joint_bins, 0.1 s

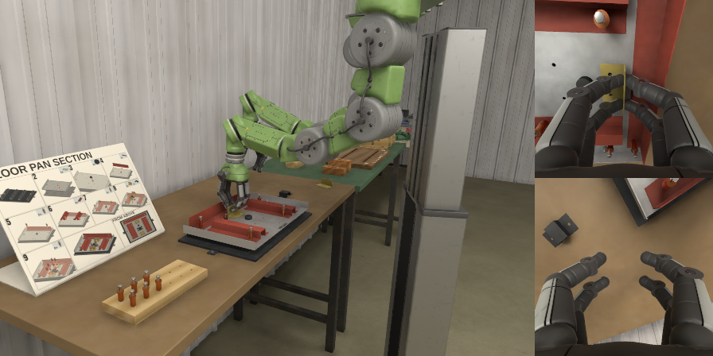R joints 20 -7 45 76 117 151 59, 464 -335 970, 0 0 -100, 78 62 0, 42, tips 19 -29 147, 18 29 146, -18 29 147, -18 -29 147. L joints -35 2 47 49 39 -117 -126, 474 -70 910, 4 -1 -100, 94 -34 4, 0, tips 19 6 145, 18 -5 146, -18 -6 146, -18 6 145. Torso joints 822. Base. Camera 212 1151 1352, 12 -96 -27, -99 -13 2

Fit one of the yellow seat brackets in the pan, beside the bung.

128 128 128 128 128 128 128 84 128 128 128 128 128 128 128 128 128 128 128 128 128 129 127 127 128 128 127 0 128 128 128 128 128 128 128 128 128 128 128 128 128 128 128 128
